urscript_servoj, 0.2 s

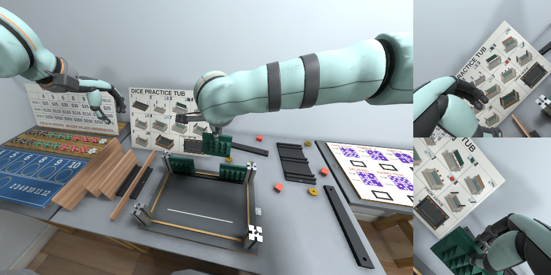R joints 127 33 -92 99 106 -89 122, 492 61 228, 0 -1 -100, 100 1 0, 4, tips 13 30 105, 20 47 105, 5 46 105. L joints 105 109 -66 125 122 -90 71, 430 333 322, 0 0 -100, -100 0 0, 39, tips 13 -13 104, 20 -65 105, 5 -65 105. Torso joints 208. Base. Camera 169 20 516, 72 17 -67, 20 -98 -3
servoj([2.2187, 0.5736, -1.6115, 1.7300, 1.8569, -1.5578, 2.1343]) # right
rq_move(244) # right
set_thumb([0.013, 0.030, 0.105]) # right
set_index([0.020, 0.047, 0.105]) # right
set_middle([0.005, 0.046, 0.105]) # right
servoj([1.8334, 1.9020, -1.1498, 2.1742, 2.1352, -1.5764, 1.2345]) # left
rq_move(131) # left
set_thumb([0.013, -0.013, 0.104]) # left
set_index([0.020, -0.065, 0.105]) # left
set_middle([0.005, -0.065, 0.105]) # left
set_torso([0.208])
set_base([0.000, 0.000, 0.0000])

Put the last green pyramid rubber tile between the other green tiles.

servoj([2.2436, 0.5224, -1.6085, 1.7093, 1.8816, -1.5684, 2.1680]) # right
rq_move(255) # right
set_thumb([0.014, 0.043, 0.100]) # right
set_index([0.019, 0.042, 0.103]) # right
set_middle([0.005, 0.041, 0.103]) # right
rq_move(130) # left
set_index([0.020, -0.066, 0.105]) # left
